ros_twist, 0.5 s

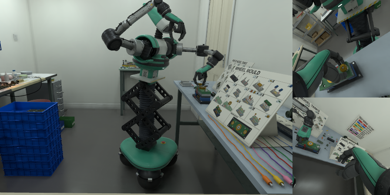R 334 -345 1203, 1 0 -100, 97 26 1, 24, tips 15 27 125, 23 66 126, 6 67 125, -10 40 66, -21 39 59. L 416 -24 906, 2 0 -100, 85 53 2, 29, tips 15 -24 124, 24 -68 125, 7 -69 125, -10 -43 56, -22 -42 51. Base. Camera 743 -1418 1164, -47 84 -26, 87 49 2

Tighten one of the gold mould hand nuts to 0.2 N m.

right_twist: {linear: {x: 0.000, y: 0.000, z: 0.000}, angular: {x: 0.00, y: 0.00, z: 0.00}}
right_gripper: {position: 0.024}
right_thumb: {thumb_x: 0.000, thumb_y: 0.000, thumb_z: 0.000}
right_index: {index_x: 0.000, index_y: 0.000, index_z: 0.000}
right_middle: {middle_x: 0.000, middle_y: 0.000, middle_z: 0.000}
right_ring: {ring_x: 0.000, ring_y: 0.000, ring_z: 0.000}
right_little: {little_x: 0.000, little_y: 0.000, little_z: 0.000}
left_twist: {linear: {x: 0.003, y: 0.002, z: -0.001}, angular: {x: -0.02, y: 0.01, z: 1.90}}
left_gripper: {position: 0.032}
left_thumb: {thumb_x: 0.000, thumb_y: 0.000, thumb_z: 0.000}
left_index: {index_x: 0.000, index_y: 0.000, index_z: 0.000}
left_middle: {middle_x: 0.000, middle_y: -0.002, middle_z: 0.000}
left_ring: {ring_x: 0.000, ring_y: 0.001, ring_z: 0.014}
left_little: {little_x: 0.000, little_y: 0.003, little_z: 0.010}
cmd_vel: {linear: {x: 0.000, y: 0.000}, angular: {z: 0.000}}
